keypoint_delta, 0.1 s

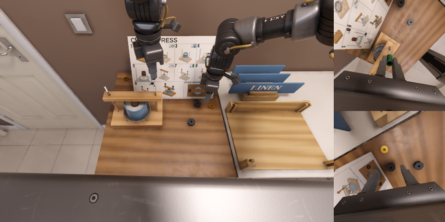R 185 541 419, 0 100 0, -20 0 -98, 60. L -48 355 369, 0 100 0, 32 0 -95, 16. Base. Camera 641, 0 85 52, 100 0 0

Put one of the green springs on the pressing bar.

R506506500497500488504500511 L501500500497500507502500493 B500500500
